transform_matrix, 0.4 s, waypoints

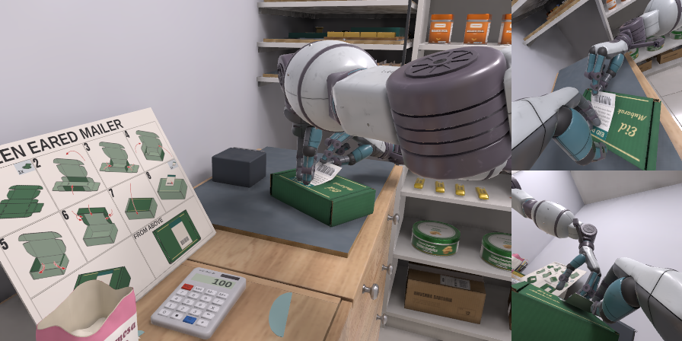R 743 -162 106, 61 62 -49, 39 30 87, 0, tips 20 51 152, 25 66 154, 9 56 79. L 760 -52 100, -6 19 -98, -31 93 20, 37, tips 22 -29 153, 30 -85 154, 6 -87 154. Base. Camera 466 859 422, 40 -86 -31, -90 -43 1
right matrix: -0.689 0.388 0.612 0.743 0.722 0.300 0.624 -0.162 0.059 0.872 -0.486 0.106; gripper: 0.000; thumb: 0.020 0.051 0.152; index: 0.025 0.066 0.154; middle: 0.009 0.056 0.079
left matrix: -0.950 -0.307 -0.062 0.760 -0.313 0.930 0.191 -0.052 -0.001 0.200 -0.980 0.100; gripper: 0.037; thumb: 0.022 -0.029 0.153; index: 0.030 -0.085 0.154; middle: 0.006 -0.087 0.154
base: 0.000 0.000 0.000

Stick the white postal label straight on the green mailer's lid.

right matrix: -0.689 0.388 0.612 0.744 0.722 0.299 0.624 -0.162 0.059 0.872 -0.486 0.106; thumb: 0.020 0.050 0.152; index: 0.025 0.067 0.154
left matrix: -0.950 -0.306 -0.061 0.760 -0.312 0.930 0.193 -0.051 -0.002 0.203 -0.979 0.094; gripper: 0.038; index: 0.029 -0.088 0.154; middle: 0.006 -0.087 0.155
